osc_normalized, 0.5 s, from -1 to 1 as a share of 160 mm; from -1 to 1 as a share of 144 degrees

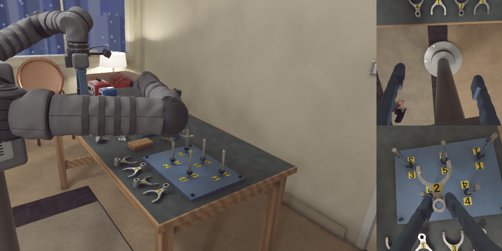R 637 -180 974, 48 -9 -88, -18 -98 1, 23. L 339 -31 1139, 0 0 -100, -40 -92 0, 124. Camera -141 -926 1436, 71 61 -36, 67 -74 5

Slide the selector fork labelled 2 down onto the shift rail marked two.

[0.157, 0.133, -0.020, 0.000, -0.003, 0.002, 1.00, 0.000, 0.000, 0.000, 0.000, 0.000, 0.000, -1.00]
